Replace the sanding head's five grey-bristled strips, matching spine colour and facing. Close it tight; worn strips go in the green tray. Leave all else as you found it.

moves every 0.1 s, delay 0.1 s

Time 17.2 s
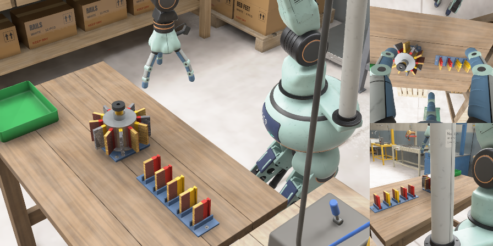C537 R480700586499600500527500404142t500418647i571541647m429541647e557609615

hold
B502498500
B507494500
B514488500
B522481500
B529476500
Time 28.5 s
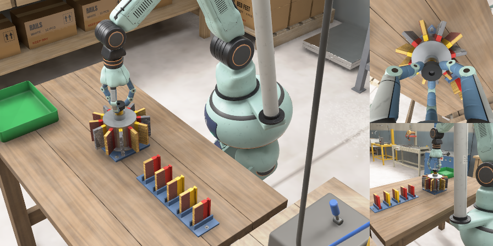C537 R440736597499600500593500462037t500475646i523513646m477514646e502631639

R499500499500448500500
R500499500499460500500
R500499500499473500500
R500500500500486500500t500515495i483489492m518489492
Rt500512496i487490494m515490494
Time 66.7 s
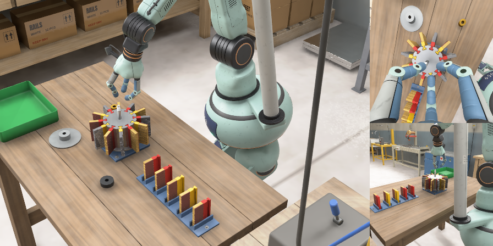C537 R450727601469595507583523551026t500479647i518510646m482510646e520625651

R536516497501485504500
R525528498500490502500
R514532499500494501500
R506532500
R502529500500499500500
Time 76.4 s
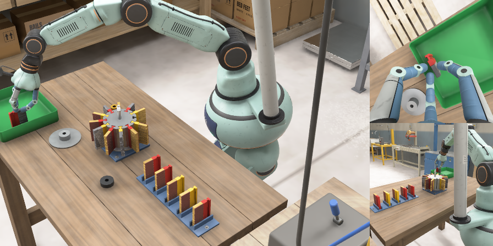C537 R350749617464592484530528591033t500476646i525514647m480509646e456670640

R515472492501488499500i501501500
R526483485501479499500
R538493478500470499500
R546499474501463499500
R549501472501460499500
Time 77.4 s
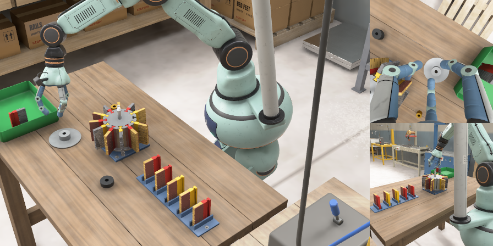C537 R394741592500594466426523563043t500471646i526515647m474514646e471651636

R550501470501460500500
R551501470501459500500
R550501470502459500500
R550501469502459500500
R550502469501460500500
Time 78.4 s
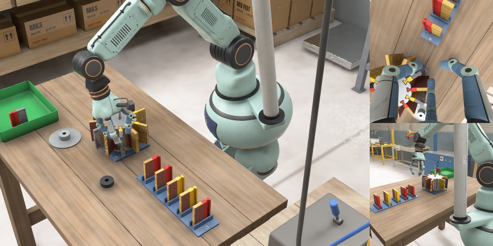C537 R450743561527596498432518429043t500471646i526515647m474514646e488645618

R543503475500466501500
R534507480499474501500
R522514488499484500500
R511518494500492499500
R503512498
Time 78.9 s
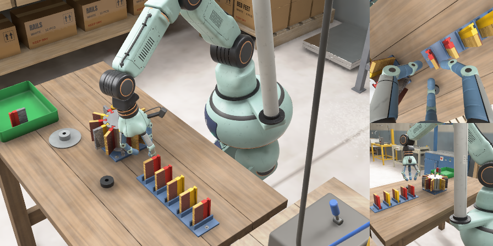C537 R466748552524597509467517407043t500471646i526515647m474514646e492647610

R500504499
hold
hold
R500508500499500501500t500504500i495498500m504498500
R500515500
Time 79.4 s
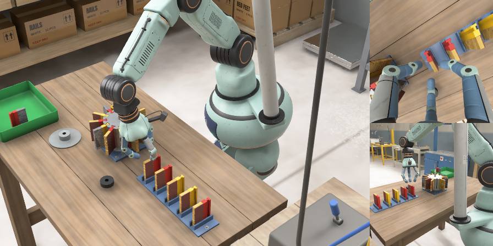C537 R466750552524597509467516407042t500471646i525514647m475514646e492648609

R500516500i495497500
R500514500t500504501i495497500m504498501
R500511500t500504501i495497500
R500508500t500504500i495497500m504498500
Rt500506500i495497500m505497500
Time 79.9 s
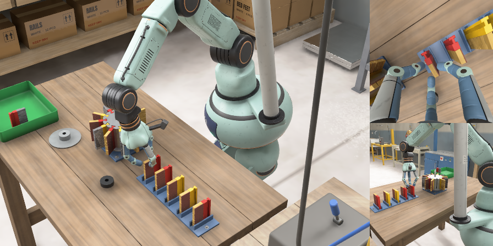C537 R466757552524597508467516407027t500478647i518510647m480511647e490650607

Rt500506500i495497500m505497500
Rt500505500i495497500m505497500
Rt500506500i495497500m505497500
Rt500501499i499499499m506497499
Rm506497499
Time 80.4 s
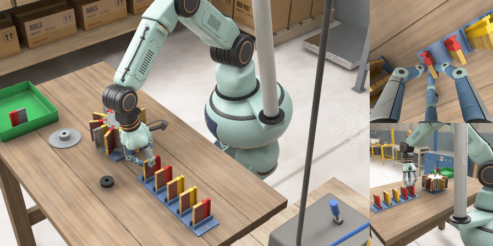C537 R466757552523597508467516407016t500485647i514508648m486507648e490650607

Rm507497499
hold
Ri497499499m502500499
Rt500504498i491496496m507497496
Rt500508497i486493493m512494493
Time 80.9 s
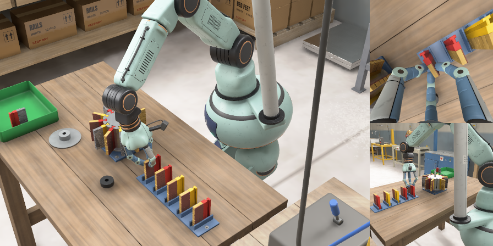C537 R466757552523597508467516407014t500484646i515508647m489505647e490650607

Rt500510495i484492491m515493491
hold
Rt500507497i484491491m511498494
Ri485491492
Rt500506498m511499495
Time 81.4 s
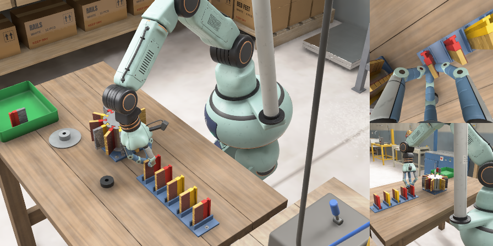C537 R466757552523597508467516407007t500489644i514508647m493500644e490650607

R500499500
R500490500m511500495
R500480500
R500469500500499500500
R500461501500497500500
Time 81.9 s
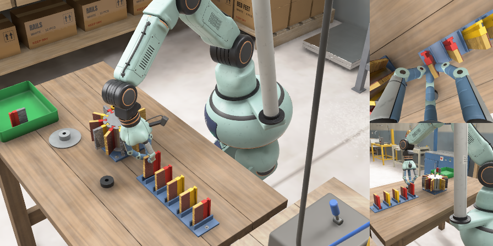C537 R466749552523597508468516407007t500489645i514508647m493501645e492647610

R500457504500493500500
R499457508500487499500
R499463514501476499500i485490491m511501495
R499472521501465499500
R499485525500457500500
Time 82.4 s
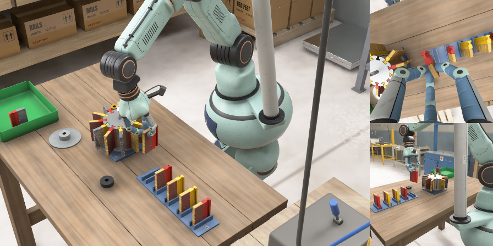C537 R465729559519597516503516401007t500489645i514508647m493501645e498640617

R499495527500454500500
R499499529501452500500m512502495
R499501529501453500500
R499502529501453500500
R500501529501453500500
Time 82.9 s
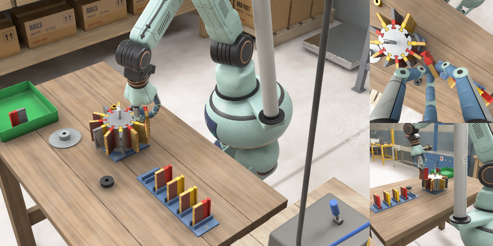C537 R464728574499597526578517440007t500489645i515508647m493501645e504633626

R500501529501453500500
R499501530501452501500
R499501531500452501500i484489491m511503496
R499501530500453500500
R499501529500455500500i484492492m511496494
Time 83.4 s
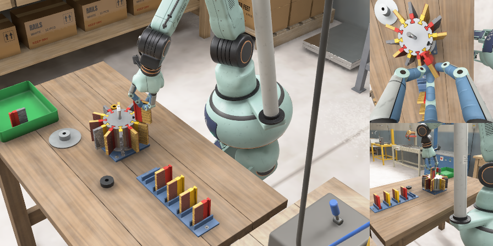C537 R463729590478596516596518522007t500489645i515508647m493502645e515626644

R499501527500459501500
R500500520500468501500
R500500513501479501500
R499500506501490500500t500506497i485491492m511499494
hold
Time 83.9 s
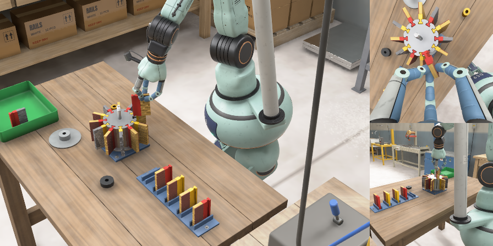C537 R462729599472596504573518566007t500489645i514508647m493500645e523624655

hold
hold
R500500500501499501500
R500501500502498502500
R500502500502498501500i486490492m512499494
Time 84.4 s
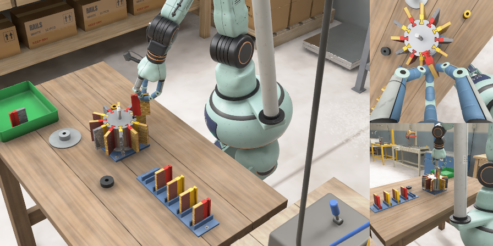C537 R462730599471595505572518567007t500489645i514508647m493500645e523624655

R500502500
R500502500
R500503500
R500505500
R500505500
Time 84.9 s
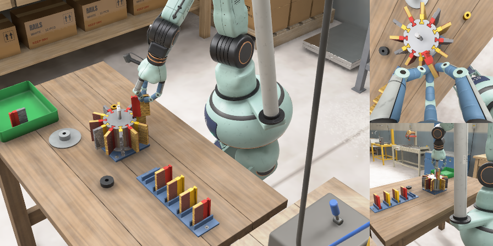C537 R462731599471595506571518568007t500489645i514508647m493500645e522624654

R500504500
R500504500
R500504500i486490491m512500494
hold
hold
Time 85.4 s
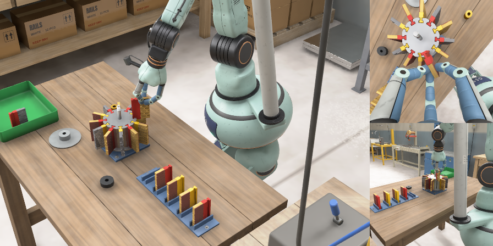C537 R462733599471595506571518568007t500489645i514508647m493500644e521624653

hold
R500507500
R500516500
R500524500
R500529501
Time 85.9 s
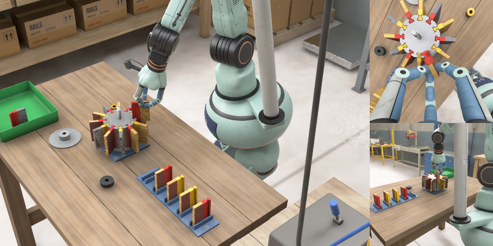C537 R462739599471595506571518568007t500489645i515508647m493500644e519625650

R500529500
R500526500
R500519500m512501494
R501512500
hold
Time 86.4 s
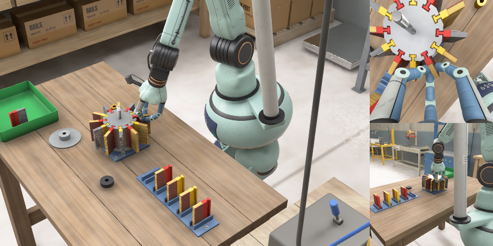C537 R462751599471595506571518568007t500489645i515508647m493500644e513627642

R500502500
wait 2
R500499500t500504497i489492494m508499496
Rt500501499i496497498m503500499
R500498500t500499500i501501500m499501500
R500496500t500497500i503502500m497502500
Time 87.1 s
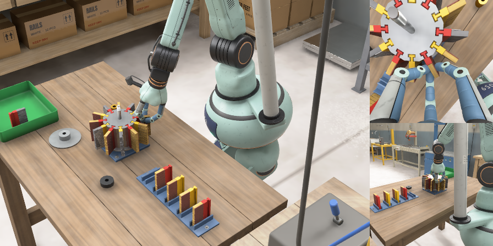C537 R462752599471595506571518568009t500488645i516508647m493500645e513627642

R500489500t500495500i504502500m496503500
R500480500t500491501i505503499m489508501
R500470499500501501500t500493502i502502500m491508502
R499465498500503501500i500501500
R494471493500512502500m497504501
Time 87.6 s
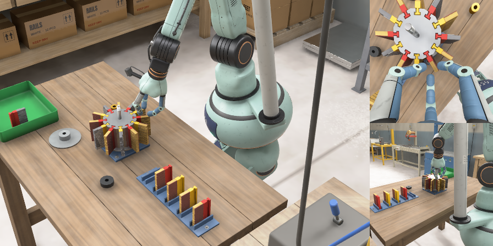C537 R462739599470595506572519567026t500479646i520511647m483509646e519625650

R490483488500522503500
R485493481500533504500
R482499476501541506500
R480502474502545507500
R479502474503546507500
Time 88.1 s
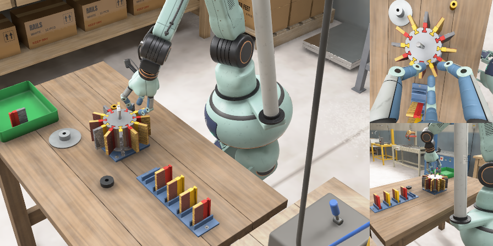C537 R454734589471592526596526512027t500479646i519511647m481511646e509629635

R479502474504546507500
R479503475505545506500
R480503477505542505500
R483505480505536504500
R488513487504525502500
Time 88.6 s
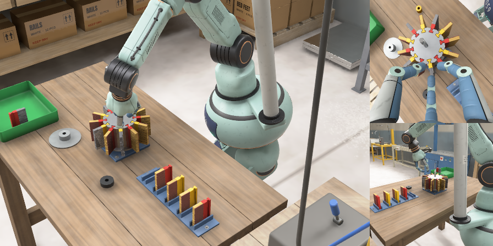C537 R444735577493587548573537443027t500479646i519511647m481511646e493646611

R493521494502514501500
R497526498
R499527500500502500500
R500524500500500500500
R500519500
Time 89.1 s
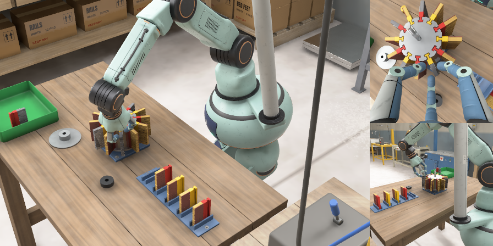C537 R442748575499586551565539435027t500479646i519511647m481511646e487654605

R501511500
hold
R500500500
hold
Rt500505500i495497499m504498500
R499500500
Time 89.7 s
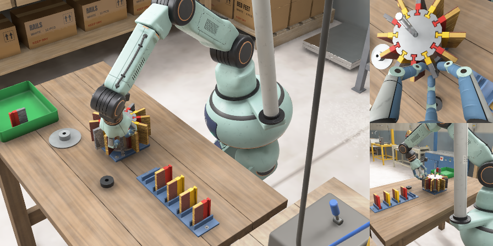C537 R442751575499586551565539435026t500480646i519511647m482510646e487655605

Rt500505500i495497500
Rt500505500i496498500m504498500
Rt500505500i500501500m504498500
Rt500505500m504498500
Rt500499500m505497500
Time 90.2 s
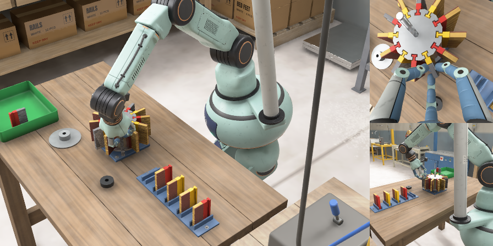C537 R442751575499586551565539435015t500487647i516510647m487507647e487655604

Rm505497500
R500500499i499499500m505497500
Rm506497500
Rm506497499
Rt500503499i496498498m505498497
